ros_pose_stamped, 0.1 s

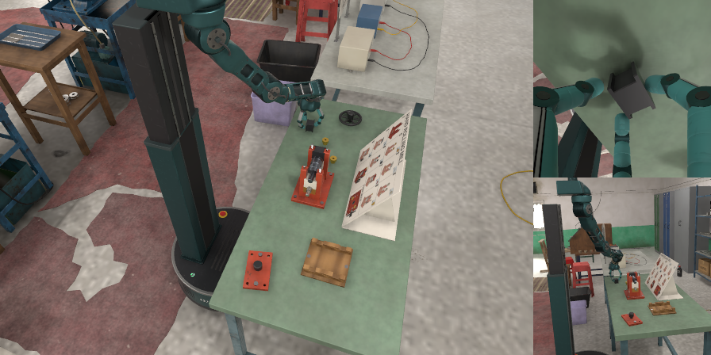R 314 409 37, 0 0 -100, 58 -81 0, 50, tips 0 -32 152, 32 19 152, -27 16 152. Base. Camera 607 -955 1233, -23 62 -75, 95 32 -2
pose: {position: {x: 0.3144, y: 0.4086, z: 0.0366}, orientation: {x: 0.952, y: 0.305, z: 0.001, w: 0.000}}
gripper: {position: 0.0501}
thumb: {thumb_x: 0.0000, thumb_y: -0.0317, thumb_z: 0.1520}
index: {index_x: 0.0321, index_y: 0.0185, index_z: 0.1524}
middle: {middle_x: -0.0270, middle_y: 0.0156, middle_z: 0.1525}
base: {forward: 0.0000, left: 0.0000, turn_left: 0.000}

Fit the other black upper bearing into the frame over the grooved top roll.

pose: {position: {x: 0.3140, y: 0.4086, z: 0.0365}, orientation: {x: 0.952, y: 0.305, z: 0.001, w: 0.000}}
gripper: {position: 0.0452}
thumb: {thumb_x: 0.0000, thumb_y: -0.0277, thumb_z: 0.1520}
index: {index_x: 0.0328, index_y: 0.0184, index_z: 0.1523}
middle: {middle_x: -0.0230, middle_y: 0.0126, middle_z: 0.1525}
